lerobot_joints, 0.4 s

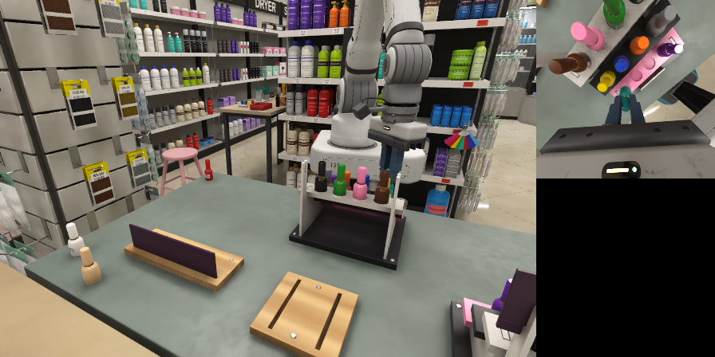R joints -13 15 130 0 35 66, 432 88 128, -1 0 -100, -79 -61 1, 14. Torso joints 487. Base. Camera 1072 13 366, -88 -27 -38, -29 96 -1
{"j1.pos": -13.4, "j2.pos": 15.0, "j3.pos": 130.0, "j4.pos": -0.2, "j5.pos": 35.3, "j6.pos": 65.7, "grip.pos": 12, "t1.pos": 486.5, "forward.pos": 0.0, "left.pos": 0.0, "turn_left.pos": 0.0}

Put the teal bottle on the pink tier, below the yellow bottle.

{"j1.pos": -13.4, "j2.pos": 18.0, "j3.pos": 130.8, "j4.pos": -0.2, "j5.pos": 31.4, "j6.pos": 65.6, "grip.pos": 0, "t1.pos": 486.6, "forward.pos": 0.2, "left.pos": 0.0, "turn_left.pos": 0.0}
